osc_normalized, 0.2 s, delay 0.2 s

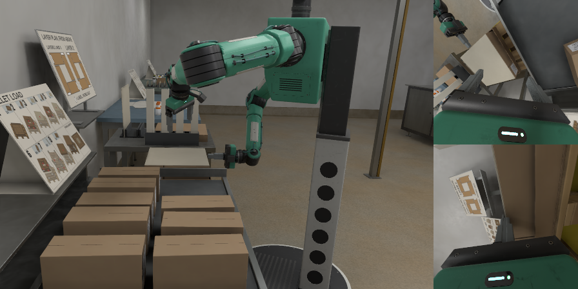R 424 -59 782, 90 43 1, 1 0 -100, 0. L 445 244 996, 17 -36 -92, 32 90 -29, 99. Base. Camera -124 1448 1267, 31 -91 -26, -94 -34 4

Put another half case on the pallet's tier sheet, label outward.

[-0.119, -0.075, 0.004, 0.000, 0.000, 0.000, 1.00, 0.105, 0.309, -0.104, 0.095, 0.125, 0.252, -0.81, 0.000, 0.000, 0.000]
